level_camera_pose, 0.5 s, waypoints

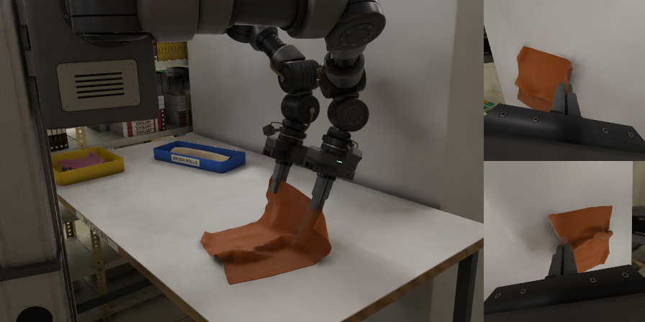R 150 402 974, -33 94 -13, -83 -35 -44, 2. L 70 415 1121, -31 93 -19, 84 36 41, 2. Base. Camera 514, -1 29 96, 100 4 0
R537600493467594487417465456002 L518604530469593481584536541002 B500500500

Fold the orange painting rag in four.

R544608497468594487417465456000 L524612533470594482584534541000
